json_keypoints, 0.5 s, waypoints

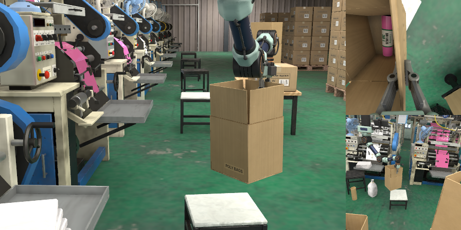R 508 -191 742, -2 1 -100, 62 -79 -2, 4. Base. Camera -1204 108 1017, 98 4 -20, 4 -100 0
{"arm": {"points": [510.0, -192.4, 861.8, 500.5, -181.8, 742.1, 515.0, -200.3, 741.6]}, "base": [0.0, 0.0, 0.000]}

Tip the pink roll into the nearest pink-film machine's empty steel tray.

{"arm": {"points": [530.5, -203.2, 885.5, 518.7, -195.0, 765.9, 535.8, -205.3, 765.2]}}
